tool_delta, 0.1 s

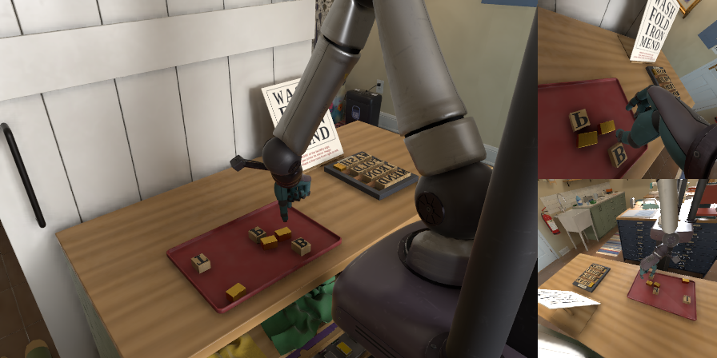R 26 554 828, 1 100 2, 21 -2 98, 27, tips 15 18 124, 15 76 125, 6 44 74, -10 41 66, -22 39 60. Base. Camera 636, -2 49 87, 100 3 0

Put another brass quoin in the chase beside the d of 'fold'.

R525422502502499521501t500500500i500500500m500500499r500500500l500500500 B500500500
